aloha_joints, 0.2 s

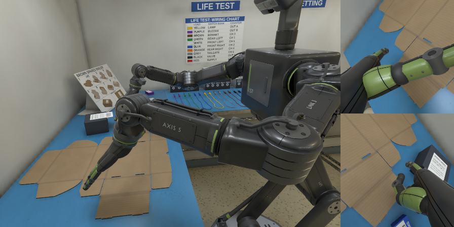R joints 64 35 -45 73 56 -88 9, 596 -262 988, -26 -7 -96, 93 25 -27, 0, tips 38 83 86, 27 143 97, 6 38 67, -10 34 64, -20 35 61. L joints 80 43 -74 80 73 -76 20, 583 246 998, -24 7 -97, -93 25 25, 96, tips 122 -1 32, 27 -144 97, 4 -153 102, -18 -145 97, -39 -125 83. Torso joints 462. Base. Camera 489 685 1365, -7 -92 -38, -99 9 -4
[1.391, 0.756, -1.294, 1.388, 1.277, -1.325, 0.349, 1.00, 0.122, -0.001, 0.032, 0.027, -0.144, 0.097, 0.004, -0.153, 0.102, -0.018, -0.145, 0.097, -0.039, -0.125, 0.083, 1.122, 0.607, -0.786, 1.276, 0.979, -1.542, 0.157, 0.00, 0.038, 0.083, 0.086, 0.027, 0.143, 0.097, 0.006, 0.038, 0.067, -0.010, 0.034, 0.064, -0.020, 0.035, 0.061, 0.462, 0.000, 0.000, 0.000]

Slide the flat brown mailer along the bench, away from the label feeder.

[1.396, 0.689, -1.308, 1.269, 1.302, -1.362, 0.294, 1.00, 0.122, 0.000, 0.031, 0.026, -0.144, 0.097, 0.004, -0.153, 0.102, -0.018, -0.144, 0.098, -0.039, -0.125, 0.083, 1.159, 0.551, -0.815, 1.150, 0.976, -1.558, 0.102, 0.00, 0.038, 0.083, 0.086, 0.027, 0.143, 0.097, 0.006, 0.038, 0.067, -0.009, 0.034, 0.064, -0.019, 0.034, 0.061, 0.462, 0.000, 0.000, 0.000]
